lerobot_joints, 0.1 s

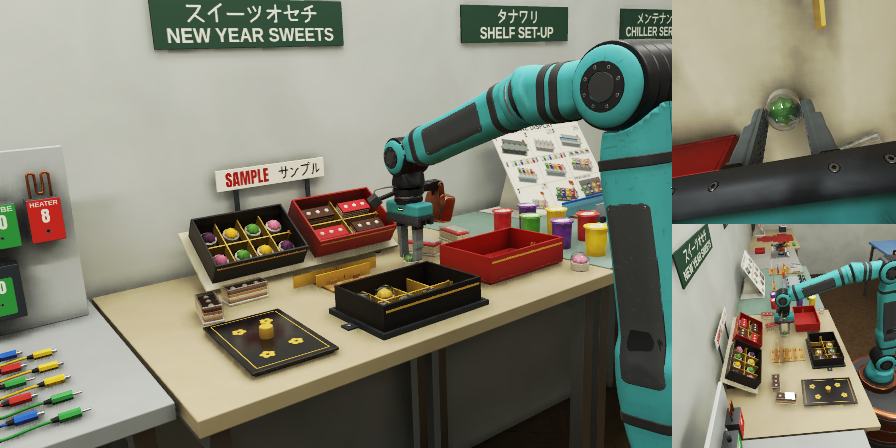R joints -18 4 104 0 72 86, 653 191 874, 0 0 -100, 93 37 0, 36. Camera -618 602 1246, 96 -18 -22, -20 -98 -7
{"j1.pos": -17.8, "j2.pos": 3.9, "j3.pos": 104.5, "j4.pos": 0.0, "j5.pos": 71.7, "j6.pos": 86.3, "grip.pos": 33}

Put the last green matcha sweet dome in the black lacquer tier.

{"j1.pos": -17.9, "j2.pos": 3.8, "j3.pos": 104.2, "j4.pos": 0.0, "j5.pos": 72.0, "j6.pos": 86.4, "grip.pos": 30}
